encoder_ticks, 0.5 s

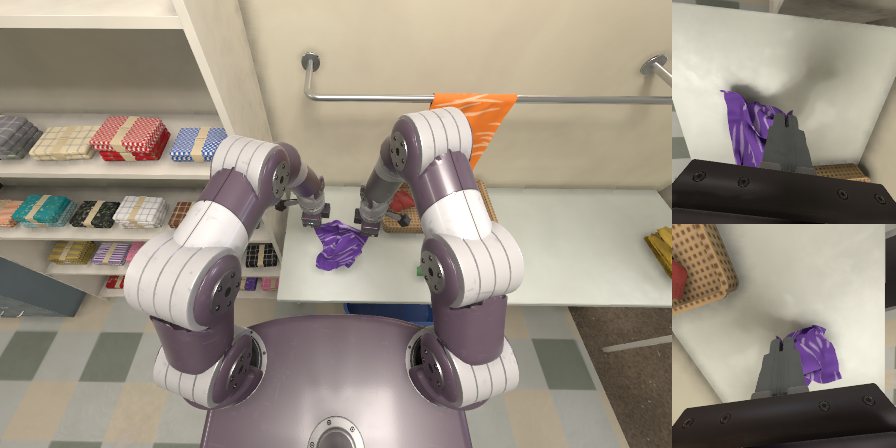R joints -15 37 20 105 -12 12 -56, 447 -97 155, 13 -1 -99, -98 13 -13, 2. L joints -18 25 49 75 -4 22 -76, 475 62 157, 15 -2 -99, 98 -13 15, 2. Torso joints 815. Base. Head 0 57. Camera 14 0 877, 54 0 -84, 0 -100 0
1880,2472,2270,3237,1909,2182,1410,2,1845,2333,2603,2902,2003,2304,1180,2,815,0,0,2048,2049,2701

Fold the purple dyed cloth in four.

1859,2245,2301,3339,1735,2197,1567,4,1818,2087,2633,3042,1905,2291,1318,4,815,0,0,2048,2049,2701
